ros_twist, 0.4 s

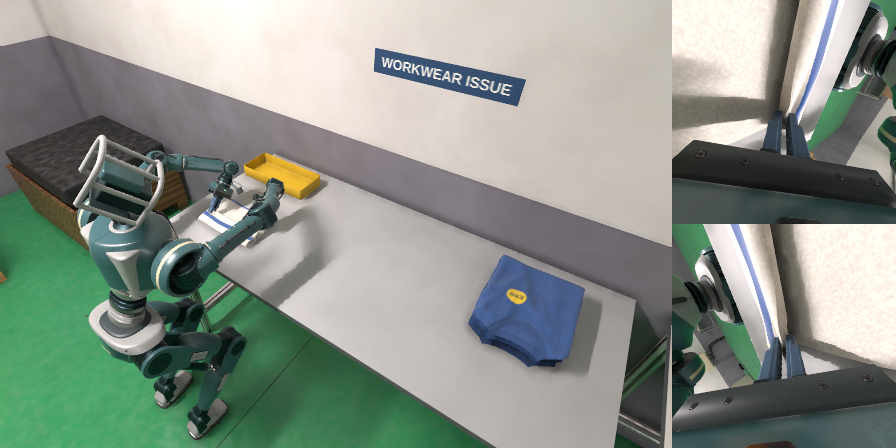R 442 -94 837, -73 0 -68, 68 0 -73, 8. L 438 161 833, -71 0 -70, -70 -1 71, 8. Base. Camera -340 -1067 1923, 62 43 -66, 58 -82 0

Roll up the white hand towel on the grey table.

right_twist: {linear: {x: -0.029, y: 0.000, z: 0.013}, angular: {x: 0.00, y: 0.14, z: 0.00}}
right_gripper: {position: 0.007}
left_twist: {linear: {x: -0.029, y: 0.000, z: 0.013}, angular: {x: -0.02, y: 0.14, z: -0.01}}
left_gripper: {position: 0.005}
cmd_vel: {linear: {x: 0.000, y: 0.000}, angular: {z: 0.000}}
